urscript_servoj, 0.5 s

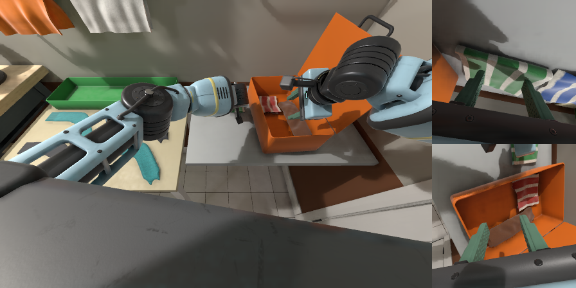R joints 109 44 -76 116 62 -84 -32, 551 -168 988, 51 9 -86, 84 18 52, 50. L joints 106 -5 -110 42 55 -54 -101, 735 25 808, 64 11 -76, -18 98 0, 60. Torso joints 408. Base. Head 9 57. Camera 182 11 1300, 53 9 -84, 16 -99 0
servoj([1.9046, 0.7750, -1.3338, 2.0332, 1.0825, -1.4725, -0.5504]) # right
rq_move(139) # right
servoj([1.8512, -0.0899, -1.9251, 0.7282, 0.9539, -0.9342, -1.7574]) # left
rq_move(115) # left
set_torso([0.408])
set_base([0.000, 0.000, 0.0000])
set_head([0.1602, 0.9988])

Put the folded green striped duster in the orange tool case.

servoj([1.8403, -0.0981, -1.9255, 0.7084, 0.9507, -0.9248, -1.7622]) # left
set_head([0.1596, 0.9976])
